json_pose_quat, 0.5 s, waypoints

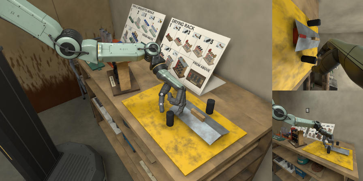R 744 46 87, -10 -70 -71, 99 -15 0, 28, tips 19 24 149, 20 89 150, 7 52 89, -14 49 80. Base. Camera 807 -545 656, -25 75 -61, 96 25 -9
{"arm": {"position": [0.744, 0.046, 0.087], "rotation": [0.251, 0.699, 0.603, -0.289], "gripper": 0.028, "thumb": [0.019, 0.024, 0.149], "index": [0.020, 0.089, 0.150], "middle": [0.007, 0.052, 0.089], "ring": [-0.014, 0.049, 0.080]}, "base": [0.000, 0.000, 0.000]}

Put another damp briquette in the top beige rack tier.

{"arm": {"position": [0.743, 0.045, 0.077], "rotation": [0.251, 0.699, 0.604, -0.288], "gripper": 0.022, "thumb": [0.020, 0.030, 0.149], "index": [0.020, 0.085, 0.150], "middle": [0.007, 0.052, 0.090], "ring": [-0.013, 0.049, 0.080]}, "base": [0.000, 0.000, 0.001]}
